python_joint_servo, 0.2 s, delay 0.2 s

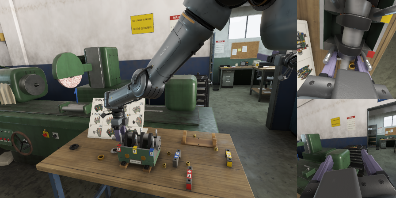R joints 20 54 -64 125 55 -19 23, 535 -207 1333, 97 16 19, 14 -98 10, 80. L joints 23 32 25 38 -44 -67 -101, 438 618 927, 0 1 -100, -96 26 0, 49. Torso joints 676. Base. Camera -355 419 1370, 96 3 -28, 2 -100 -5
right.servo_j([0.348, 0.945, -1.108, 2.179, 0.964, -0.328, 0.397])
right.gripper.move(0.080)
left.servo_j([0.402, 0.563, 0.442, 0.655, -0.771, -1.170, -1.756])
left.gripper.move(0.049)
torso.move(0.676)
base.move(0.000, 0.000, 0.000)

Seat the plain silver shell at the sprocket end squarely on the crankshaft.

left.servo_j([0.403, 0.563, 0.440, 0.654, -0.770, -1.170, -1.757])
left.gripper.move(0.062)
